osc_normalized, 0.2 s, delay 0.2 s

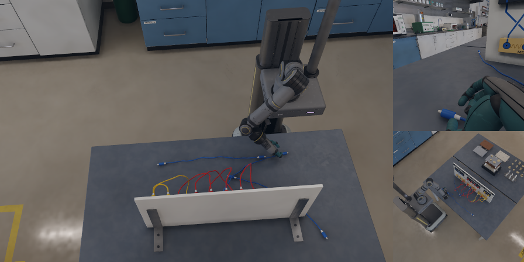R 382 -79 30, -15 72 -68, 98 20 0, 14, tips 14 21 90, 14 58 91, 5 36 63. Base. Camera 1230 -486 1574, -54 0 -84, 6 100 -3

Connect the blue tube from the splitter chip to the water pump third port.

[-0.001, 0.004, -0.068, 0.000, 0.000, 0.000, 0.65, 0.000, 0.000, 0.000, 0.000, 0.000, 0.000, 0.000, 0.000, 0.000, 0.000, 0.000, 0.000]
